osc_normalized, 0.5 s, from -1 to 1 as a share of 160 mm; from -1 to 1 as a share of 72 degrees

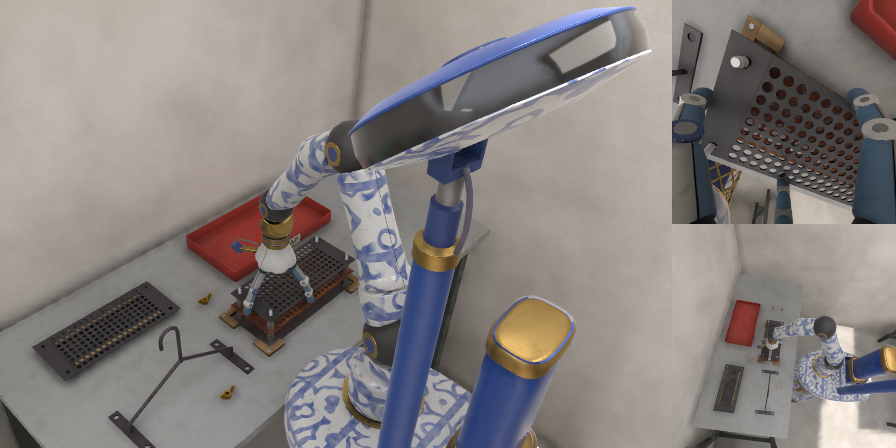R 438 -80 80, 0 0 -100, 1 -100 0, 142, tips 0 -87 143, 72 40 146, -73 41 145. Base. Camera -325 688 1130, 49 -62 -61, -75 -66 7

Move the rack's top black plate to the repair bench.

[-0.001, 0.035, -0.001, 0.000, 0.000, 0.000, -0.86, 0.000, 0.075, 0.022, -0.118, -0.044, 0.012, 0.111, -0.050, 0.011, 0.000, 0.000, 0.000]
